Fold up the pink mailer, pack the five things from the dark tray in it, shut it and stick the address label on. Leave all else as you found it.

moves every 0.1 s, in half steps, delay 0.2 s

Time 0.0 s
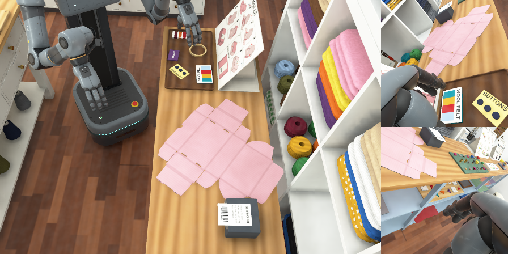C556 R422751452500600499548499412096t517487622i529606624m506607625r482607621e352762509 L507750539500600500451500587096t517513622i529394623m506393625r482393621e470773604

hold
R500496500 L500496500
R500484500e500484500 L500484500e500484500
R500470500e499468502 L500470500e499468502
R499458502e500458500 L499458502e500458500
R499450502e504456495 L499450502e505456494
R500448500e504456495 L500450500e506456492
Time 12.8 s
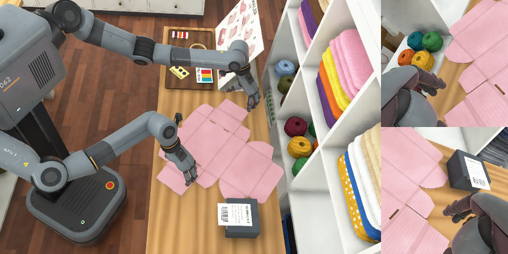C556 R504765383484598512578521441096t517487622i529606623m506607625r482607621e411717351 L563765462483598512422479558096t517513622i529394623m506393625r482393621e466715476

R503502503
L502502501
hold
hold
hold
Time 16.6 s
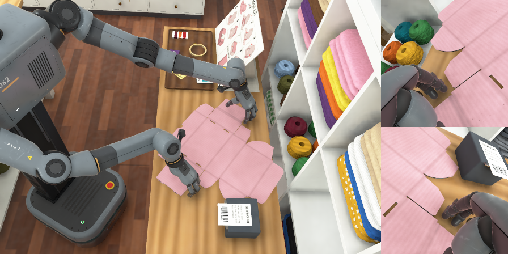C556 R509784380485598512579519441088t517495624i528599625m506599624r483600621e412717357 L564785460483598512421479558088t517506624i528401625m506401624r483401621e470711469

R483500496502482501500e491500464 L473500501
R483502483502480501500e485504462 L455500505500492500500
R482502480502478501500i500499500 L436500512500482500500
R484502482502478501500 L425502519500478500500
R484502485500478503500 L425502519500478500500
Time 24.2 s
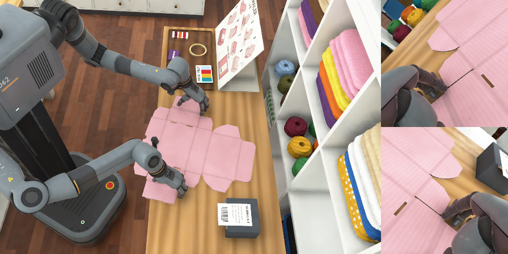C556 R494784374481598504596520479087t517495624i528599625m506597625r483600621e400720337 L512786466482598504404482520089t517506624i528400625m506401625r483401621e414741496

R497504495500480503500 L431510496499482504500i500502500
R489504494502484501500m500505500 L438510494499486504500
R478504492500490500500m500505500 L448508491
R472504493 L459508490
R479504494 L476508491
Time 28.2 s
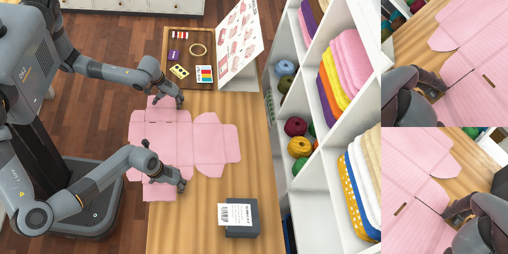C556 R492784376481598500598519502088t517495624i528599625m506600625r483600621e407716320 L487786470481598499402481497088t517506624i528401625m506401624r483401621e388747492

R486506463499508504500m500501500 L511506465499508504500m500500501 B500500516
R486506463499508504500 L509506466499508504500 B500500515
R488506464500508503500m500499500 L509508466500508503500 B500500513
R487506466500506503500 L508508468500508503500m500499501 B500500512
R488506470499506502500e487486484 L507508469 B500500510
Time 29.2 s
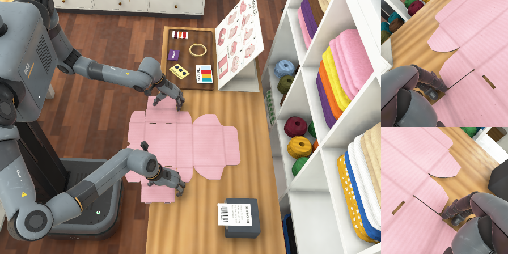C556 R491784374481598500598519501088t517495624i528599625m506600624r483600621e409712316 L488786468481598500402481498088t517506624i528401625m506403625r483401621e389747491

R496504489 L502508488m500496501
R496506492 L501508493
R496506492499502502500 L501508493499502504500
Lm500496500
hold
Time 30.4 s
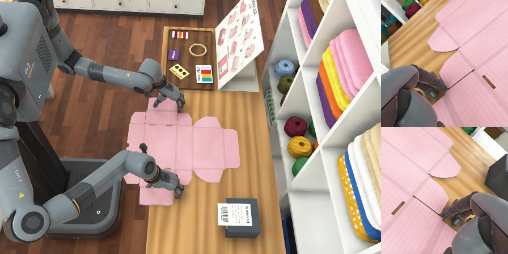C556 R490784372481598500598519499088t517495624i528599625m506599625r483600621e408711314 L489786465481598500402481500088t517506624i528401625m506401625r483401621e390746490

R512422489510500503500t500497500i500503500m500503500r500502500 L508440491500500497500t500497500i500503500m500502500r500503500e527490540
R503410490540502514500e482452468 L495452462501500493500m500504500e516492528
R493414499568504524500r500502500e461486478 L480480432500500490500t500496500i500504500m500505500r500504500e500498513
R490418497583504528500t500496499i500502499m500504499r500504500e453522495 L474494415500500487500m500505500r500503500e491502495
R492424488586504531500t500499500i500501500m500502500r500501500e465528502 L474498409500500487500t500496500i500503500m500505500r500504500e492504488
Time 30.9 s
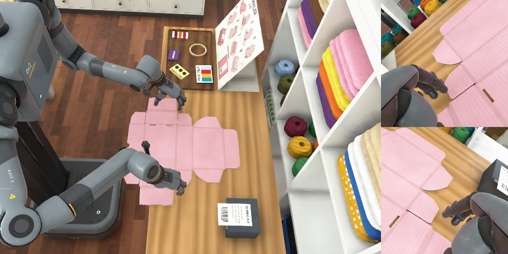C556 R491771370476596513597524502092t517493623i529602625m506601625r483601621e406703310 L490777461484599501401484500085t517503624i528404625m506400625r483403621e393745495

R500434484587506532500t500496499i500504499m500505500r500504500e486528511 L474498409499500486500i500503500m500505500e501500493
R510446485587510532500 L475498410499500486500t500497500i500503500m500501500r500505500e513498497
R523462491574524542500 L477500411499500486500t500486501i499509501m500504500e519498492
R536478493557538559500r500501500 L475504410500500487500t500497500i500503500e526498487
R548496492548544568500 L477522417500502490500t500495500i500504500e529496487
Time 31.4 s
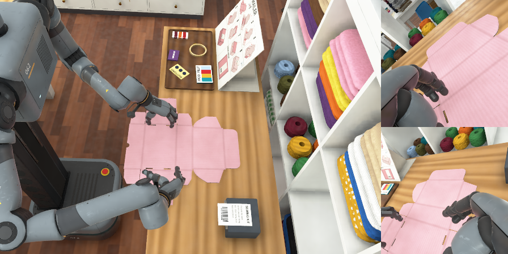C556 R490749370458542580587542524096t517488622i529604624m506607625r482606621e399710311 L482776435498600501400498499073t517498624i528409625m506407625r484410621e394745494

R556510491544546569500 L483546432499502494500t500504499i500498500m500502500e529494490
R560522487544546569500 L492542460i500498500e518496494
R561530482543546568500 L497518487e507498498
R559542475544546569500
R556546473541544567500
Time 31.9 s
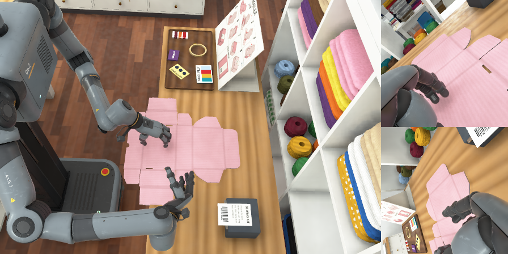C556 R506748368490480598556580522096t517487622i529604624m506607625r482607621e406717318 L478783417504600501400504500067t517494624i527412625m506411625r484411621e400744491

R535536482527530546500
R513514493510512519500 L500500500
hold
hold
hold
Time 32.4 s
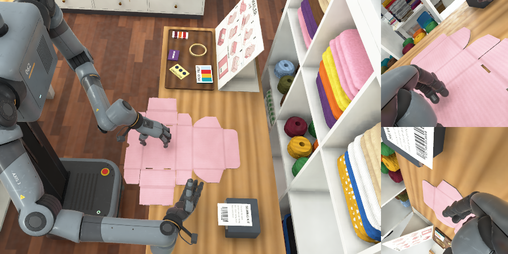C556 R517755363527460587528590533096t517487622i529604624m506607625r482607621e410721323 L478783417504600501400504500068t517495623i527411625m506411625r484411621e400744491

hold
hold
L500498500
hold
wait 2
Rt502501501i500503499
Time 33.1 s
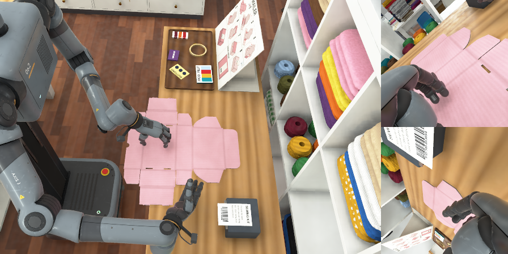C556 R516755363527460588529590532096t517487622i529604624m506607625r482607621e410720323 L478783417504600501400504500068t517495623i527411625m506411625r484411621e400744491

Rt527518503i501509496m500506499r500502499
Rt554548493i503525486m500515496r499511496
Rt556575474i504532478m500532488r498520490
Rt524587456i503527479m500533484r497529482
Rt490570460
Rm500510491r499511491
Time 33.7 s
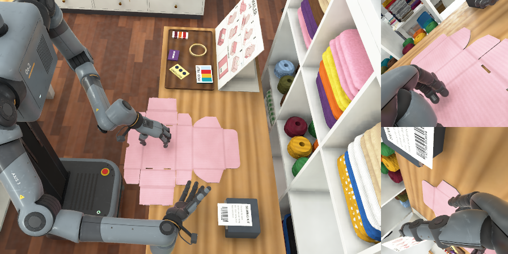C556 R516755363527460588528590532069t580546608i532631609m506633617r480623614e410720323 L478783417504600501400504500068t517495623i527411625m506411625r484411621e400744491

Rt483516492i501505495m500508492r499507492
Rt490506497
L500504500
Ri500503496 L498516499
Ri500503496 L497528497
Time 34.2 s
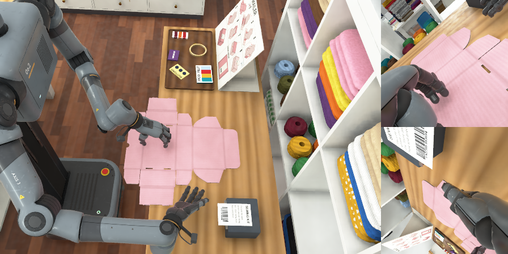C556 R516755363527460588529590532027t559602575i533640600m506653602r478643597e410720323 L478783417504600501400504500068t517495623i527411625m506411625r484411621e400744491

Ri501504495 L495530496
Ri500503497 L494526498499500494500
Ri500502497 L493518499499500479500
Ri500502498 L492518501501500467500
Ri500499500 L492520501501500464500
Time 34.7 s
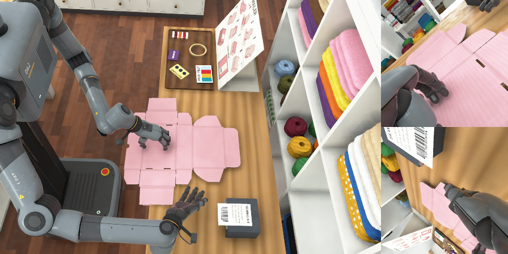C556 R516755363527460588529590532028t557603574i533643596m506653601r478644597e410720323 L477788417506600500400506500068t516495623i527411625m506411624r484411621e399745491

Ri500499501 L494520501500500462500
L494522501500500462500
L497522500500502469500t502500501
L502520501500502484500
hold
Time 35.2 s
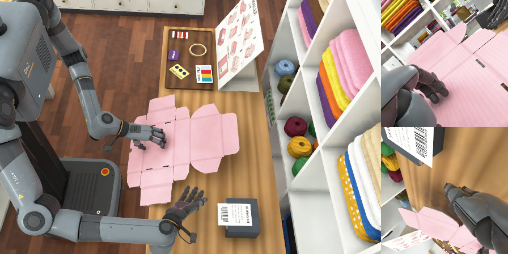C556 R516754363527460588529590532028t557603574i533643596m506653601r478644597e410720323 L476788417542591500409542499068t516495623i527411625m506411624r484411621e394745496

L507520501502500501500
hold
Lt503501500
R507510511 Lm500501501
R508526540501498498500
R511536566507494498500
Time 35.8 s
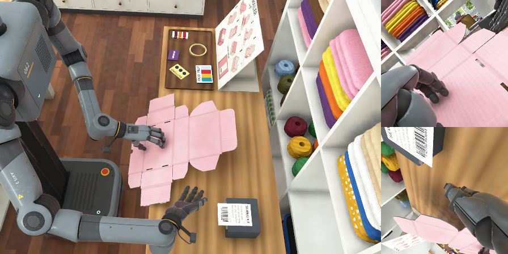C556 R516754363527460588529590532028t558603574i533643596m506653601r478644597e410720323 L475788417547589500411547500068t516495624i527411625m506411624r484411621e394745497

R512532574513488497500 Li500501500
R514524568517484495500
R514518555518482494500 Lt503501500
R514512543515482494500
R514510537513484493500 Lt504501500
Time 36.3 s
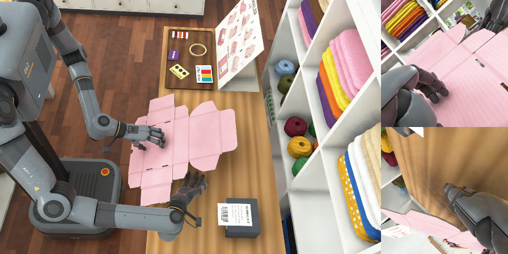C556 R517761380517450585528585544028t558603574i533643596m506653601r478644597e418725334 L475788417547589500411547500068t516495624i527411625m506411624r484411621e394745497

R507508529511488496500 L508518499500500513500m500501501e510500498
R503506515 L513516500500500528500e509500492
R499502502498498496500 L514516501501498537500e508502484
R490496500496496489500 L512516502501498540500e511502480
R489498501496496489500 L510516500500500541500t504500501e515500479
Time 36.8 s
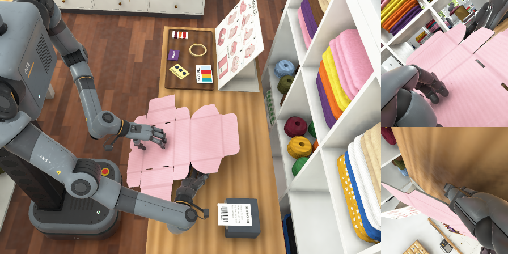C556 R518762388505442581527579555028t558603574i533643596m506653601r478644597e435719349 L476788417535594500406535500068t516496623i527412625m506411624r484411621e395745496

R499500502498498493500 L510516500499498543500t504500501e525496479
L507516501500498538500e540492489
R504498501t501500500 L506516502501500534500e539490493
R493490502496496489500r500500501 L502516501501500527500t499500500e525494492
R475478508493492471500t500501500r500500501 Lt497500499
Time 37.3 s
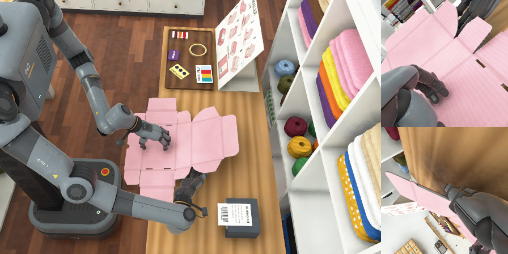C556 R516762388500444583531579553028t557603574i533643596m506653601r478645595e432722347 L478788417504600500400504500068t520496624i527412625m506412624r484411621e401744492

R463474511489488460500t501500500 Lm500499501
R457474512487486456500t501500500r500496505
R456478513487484456500t499500500 Lt499500500
R454484512488484457500t500500499r501496506 L496520502
R454490509488482457500t501500500r501495506
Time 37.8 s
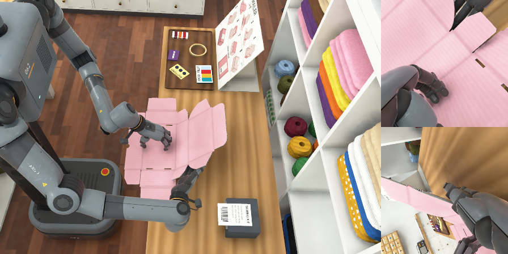C556 R507757390476456587550571549028t558603574i533643596m506653601r478647594e423726340 L478787416498600500400498499068t517496623i527411625m506411624r484411621e404743491

R450494508488482454500 Lm500500502
R450498508490484456500
R451502506488484457500r500497503
R451506506487484459500 Li500499500
R451512506487486459500
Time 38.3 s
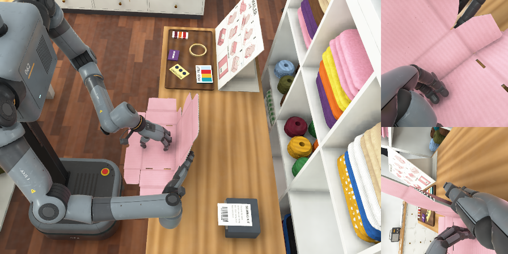C556 R493757391451483585569552550028t559603574i533643596m506653601r478644597e414728334 L478787416497600501400497499067t517496623i527412625m506412625r484411621e404743491

R452520505487488459500t499500500 Lm500498501
R453524503487490459500
R456526503487490459500r500499501
R458530504488490461500t499500501 Li500498500
R485516503494496488500r500500501 Lm500498502
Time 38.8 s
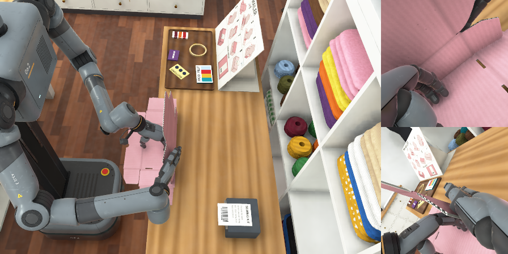C556 R479762392441516579580529553028t558603574i533643596m506653601r478642599e403730330 L478787416497600501400497499067t517496623i527412625m506412624r484411621e404743491

R526492500509504528500
R554478497515510554500r500498502
R565476496518510561500r500496504 Li500500501
R568482496519514562500t501500499r501495505 Li500501500
R569488497518518564500r500501498 Lm500497501
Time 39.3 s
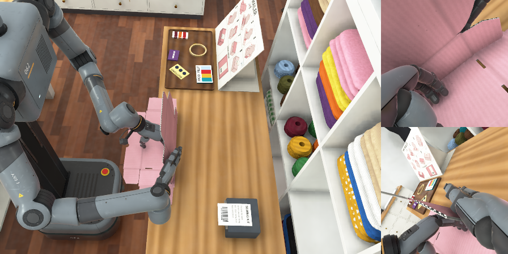C556 R483760392442506581577536553028t557603575i533643597m506653601r478643599e404730330 L478787416497600501400497499068t517496623i528410625m506412625r484411621e404743491

R571496496519522565500r500504495
R569506494518522564500r499505493 Li500501500
R569516491518522564500r499505493 Lm500497501
R567522490518522564500r500504493 Li500502500
R549520491512516549500r500504493 Lm500496502
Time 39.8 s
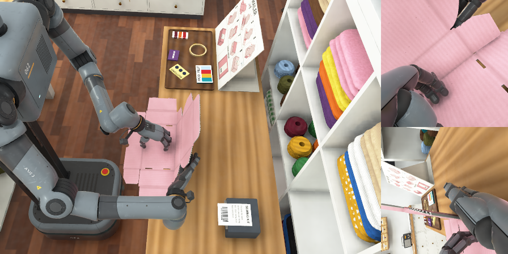C556 R502756391466463586556565550028t558603574i533643597m506653601r479641602e418728338 L478787416497600501400497499068t517496623i527410625m506412624r484411621e404743491

R522512495505508522500r500502495
R507506498502502507500r500500498
Rr500500498 Li500502500
R503502500r500500499
hold
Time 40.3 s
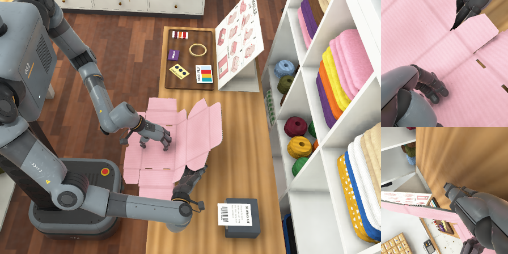C556 R511758389485449585542575552028t558603574i533643597m506653601r478644595e425725343 L478787416497600501400497499068t517496623i527412625m506411625r484411621e404743491

R498504483496500499500r500501501
R492508460489500494500 Li500499500
R486510445486500491500r500498504
R484510441486498491500
R478500454491498492500r500499502 Lm500496501
R469486475495500496500
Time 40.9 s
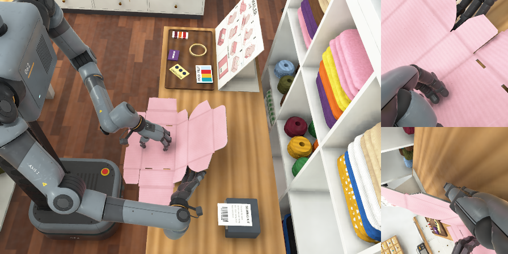C556 R509760382484456588544577547028t558603574i533643597m506653601r478645595e423725339 L478787416497600501400497499068t517496623i527412624m506411625r484411621e404743491

R463472495497500497500r500501500e439506455
R461466510r500500501 Lm500495502
R469468529r500499501
R482474545r500499500
R497484557
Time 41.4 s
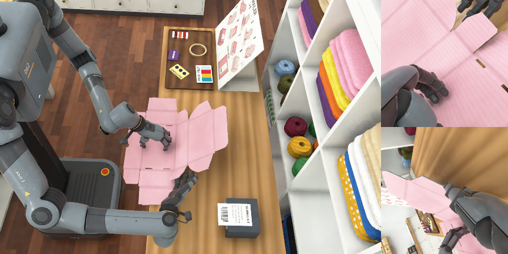C556 R501756376481462591548577542028t558603574i533643597m506653601r478646596e410725329 L478787416497600501400497499068t517496623i527411624m506411624r484411621e404743491

R512494564r500498503
R511498537504496501500r500498502 Lm500501501
R495498491i499496505r500499502 Lm500499501
R491502457i499495506m500498502 L497502500499514507500m500504500
R500512440i500497504 L499474502499534507500t500499500i500501500m500505500r500501500
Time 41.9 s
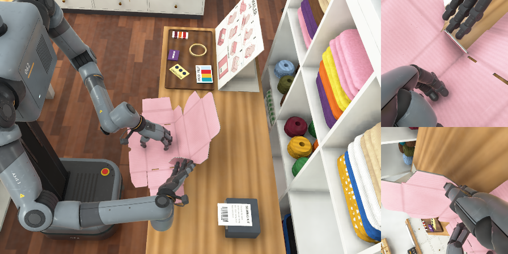C556 R498752387482463591548578541030t558603574i534646592m506654600r478644597e406727329 L478787417498600501400498498071t517496623i527411624m506405625r484411621e404743491

R487520440494492479500i500500501 L511464506498556506500m500505500
R454522449480484448500i500501499m500501500 L520474514497576503500t500498500i500502500m500499500r500501500
R431524454473478429500 L520488519499588502500t500493500i500504500m500501500r500501500e552454581
R424528451471476422500 L519490521498592499500t500499500i500501500m500503500r500501500e564440580
R429534448472476423500 L519490518498590499500t500497500i500502500m500502500r500501500
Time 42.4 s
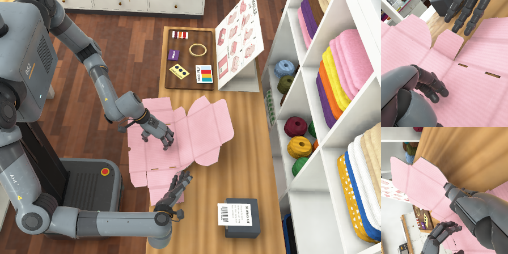C556 R494755375474468591554574541027t558603574i533642597m506652602r478644597e404726326 L479783418496600502404495529068t517495623i527412624m506410625r484412621e409740501

R432542450471476425500e446494477 L521492515497592500500t500502500i500499500m500503500r500501500
R430546459469474424500e437494480 L523496516497592500500t500501500r500501500
R423546468469472421500e422496485 L523498519497590500500m500502500
R421546474469472418500 L519508515497570500500
R426546473467472417500 L511524506497536500500
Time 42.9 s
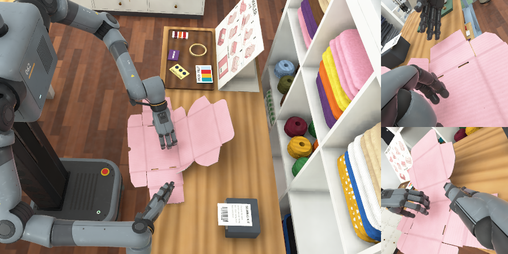C556 R472767361450530582586528542028t558603574i533643596m506653602r478644597e389725319 L485781423500600502467498594062t517492624i527414624m506413625r484413621e428721517

R434548470468472419500 L504538501499512502500
R437552470469472421500 L507542501
R439562474475474423500 L507532501500500500500
R438572478484476428500
R445582486489478434500 L503520505i500499501
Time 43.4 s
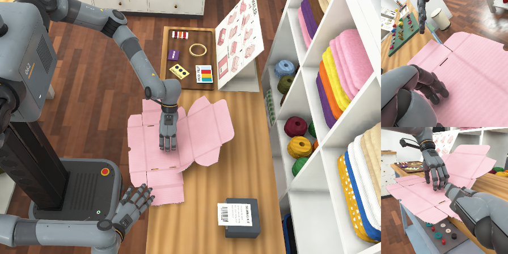C556 R454782352478582553575479563028t558603574i533643596m506653602r478644597e364724321 L488787424501600500500500600062t517492624i527415624m506414624r484413621e435717513

R454592493491478436500 Li500499501
R475592508498484452500
R500592528507492475500
R513566529509498492500 Li500498500m500498500
R511530514 Lt500501500
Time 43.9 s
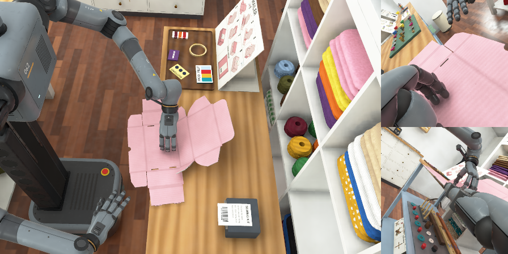C556 R441805349521587544539451578028t558603574i533643596m506653602r478644597e354731334 L488787424501600498501502600061t517492623i527415625m506414624r484413621e435717512

Li500497500
Lm500499501
Li500497501
R504502498 Lm500499501
R508500496499498502500
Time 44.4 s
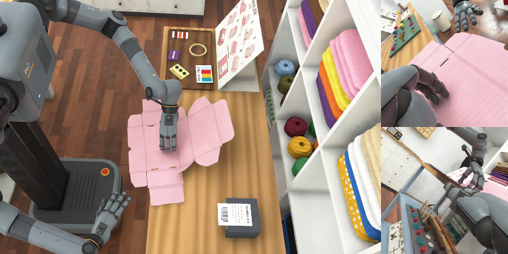C556 R442813353524584548536446576028t558603574i533643596m506653602r478644597e360736337 L488787424501600498501502600062t517492623i527415624m506414624r484413621e435717512

R524488489497490500500 L502514504i500496500
R541478484496484502500 L502510504
R550476486496482502500
R549480494496486502500
R545484505497492500500
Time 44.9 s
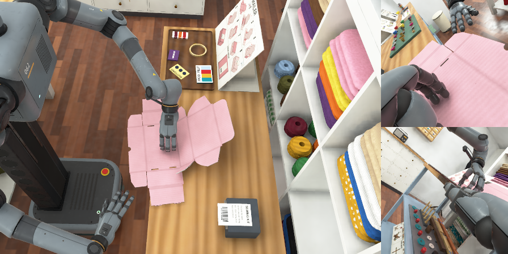C556 R447811351521585548531448579028t558603574i533643596m506653602r478644597e364735334 L488787424501600498501502600063t517493623i527414625m506413625r484413621e435717513

R536490516
R522496518e513498497
R506500515e498498499
R490502512502504501500m500497503 L500510503504504501500
R481502513500508500500m500500499 L500510503504508501500
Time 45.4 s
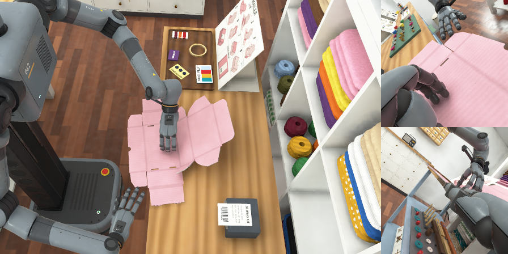C556 R457807353517586548526450582028t558603574i533643596m506653602r478644597e373735332 L489787424501600499501501600064t517493623i527414625m506413625r484413621e435717513

R477500515500510500500m500498501 L500510503503510500500m500501500
R476500517500510500500m500502497 L499510504503510500500i500499499
R477500515500510500500m500502498 L497508503504508501500
R477502512500510500500m500501498 L496508502504510501500
R477500512500510500500m500500499 L496508505504510501500i500501500
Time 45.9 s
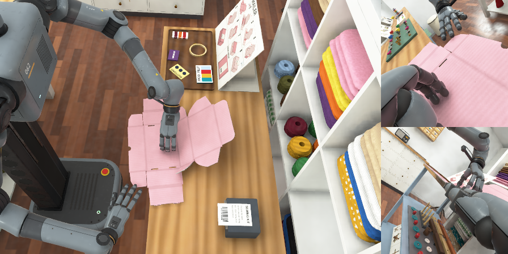C556 R452807356520586547532449580027t558603574i533643596m506652603r478644597e365735334 L489787424502600498507502600065t517493624i527411625m506413625r484413621e436716512

R479500514500508500500m500500501 L496508505504510501500i500502501
R488500508m500500501 L496514505m500500501
L496518505i500503501
hold
L496518505i500503500
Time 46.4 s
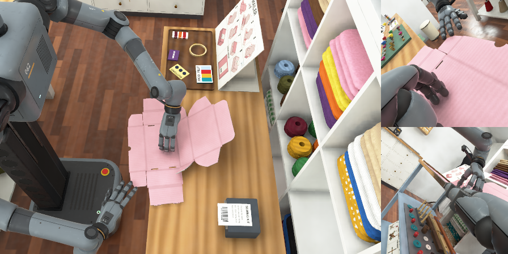C556 R447807359523586545538449577029t558603574i533643596m506654601r478644597e356734337 L489787424502600499515501599064t517493624i527412625m506414624r484413621e437715510

Lt500499500
Lt500499500i500503500m500498500
hold
Li500504500
Lm500497501
R503502500
Lt500498500
Li500505501
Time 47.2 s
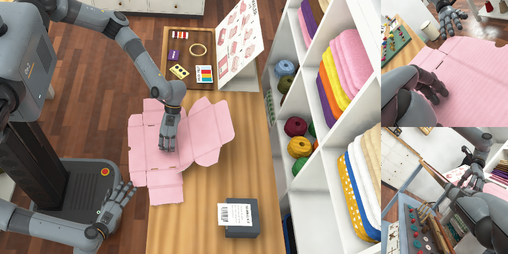C556 R447807359523586545538449577028t558603574i533643596m506653601r478644597e356734337 L489788424501600498515501599063t517494623i527413624m506415624r484413621e437716510

Rm500499501 Lm500496501
hold
R507506485500490500500
R513516462504474498500 Li499505500
R520522470507472498500
R524530502 Li499506500
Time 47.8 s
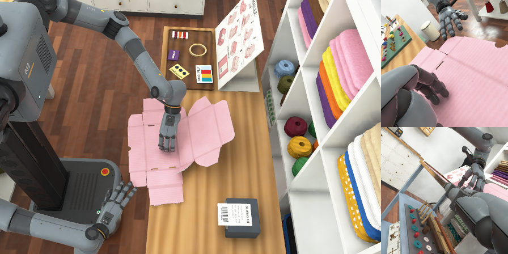C556 R447807358522586546535449579028t558603574i533643596m506653602r478644597e359735336 L489787424501600498514502599062t517492623i527413625m506414625r484413621e437716510

R523518529499496502500 Lt500500501m500496501
R522492539496500502500
R517468527493500502500
R506452508492500504500 Lt500501500
R499444504489502504500m500501499
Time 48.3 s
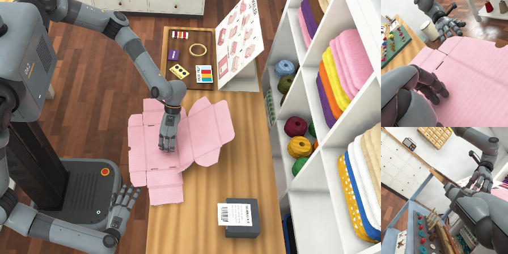C556 R453811359517585550524447581028t558603574i533643596m506652602r478644597e371737335 L489787424501600498515501599061t517492624i527414625m506414625r484413621e437716510

R497444513487502503500m500502498 Li500504500m500498500
R494450529487500503500 Lt500496500m500501500
R493456541486498504500m500503496e471480484 Lt501492500i500506500m500502500
R491470549486500504500m500503496
R491486555485500506500m500503496 Lt501494500i500505500
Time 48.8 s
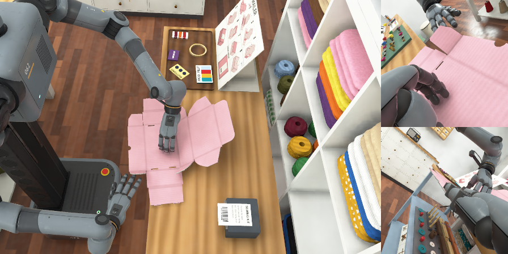C556 R452797363514590540527457586027t558603574i533643596m506651604r478644597e361733332 L489787424501600499515501599061t517492624i527414625m506414624r484413621e437716510

R498496522 Lt500496499i500503500
R503498464500502500500 Lt500498499m500501500
R501522439512508494500 Lt500499500i500502500
R492560450526518490500m500500501 Lt500501500
R478580477530526488500m500499502 Li500501500m500500501
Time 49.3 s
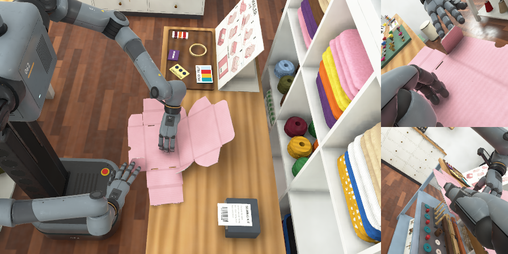C556 R451793368512594531529467590029t558603574i533643596m506655599r478644597e358730329 L489787424501600499515501599059t517489623i527414624m506414624r484413621e437716510

R464582499520530491500m500498502 Lt500501500
R464562528509526495500 Lt500501500m500499500
R473536555504516498500
R485514575501506498500 Lt500502500
R490502585
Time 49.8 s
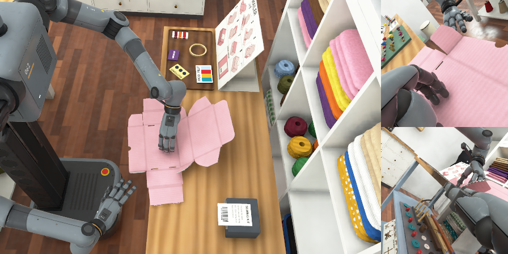C556 R445810364528585545543447573028t558603574i533643596m506653601r478644597e353735342 L489788424501600499515501599059t517490623i527414624m506415624r484413621e437716510

R492496589
R492494589
R494480565499500502500
R497458526495500503500
R502446501493500505500r500501499
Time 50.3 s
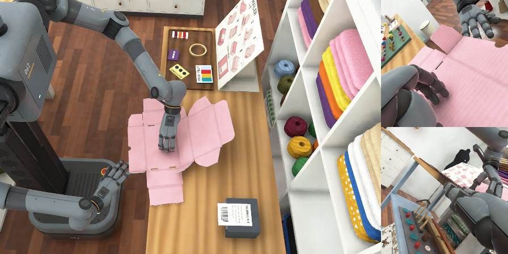C556 R441812387529584545544446572028t558603574i533643596m506653601r478644597e346736351 L489788424501600499515501599059t517489623i527414624m506414624r484413621e437715510

R510442498493500505500r500501498 Li500501501
R521444499492500504500m500500501
R533448501492500504500r500503496
R544458503493500502500m500500501
R553470504496500502500m500499500
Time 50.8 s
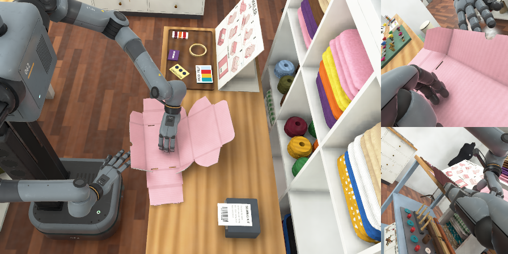C556 R442799390525589539547454575028t558603574i533643596m506653601r479638604e341732348 L489787424501600498515501599060t517490623i527414624m506414624r484413621e437716510

R529490483r499507493
R483516448501498498500r499508491
R452534422m500499500r499508490
R442540416504498498500m500503496r499507491
R463528413498494499500r499507492 Li500501500
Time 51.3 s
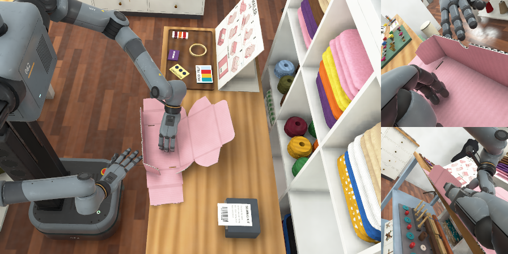C556 R449793387523591535547458577027t558603574i533643596m506650605r479641601e344732343 L489787424501600498515502599060t517490623i527414625m506414624r484413621e437715510

R499508412490490500500r500500501
R532490413483488502500r501496506
R549480414480488502500
R562474421477488502500r500497503 L496506515506492499500
R570472430476488501500m500499500 L493488528506480499500
